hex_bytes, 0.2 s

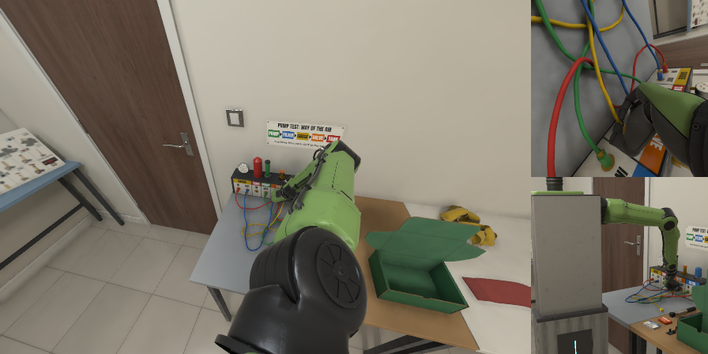R 98 695 642, 40 74 54, -92 36 18, 0, tips 20 34 106, 21 54 107, 6 43 73, -10 40 65. Base. Head -69 40. Camera 734, 0 64 77, 100 0 0

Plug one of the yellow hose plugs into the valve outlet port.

7C480C80A7D57EE82FFFF8068477D08097C77CC8008017EC8008017EB800800800800800
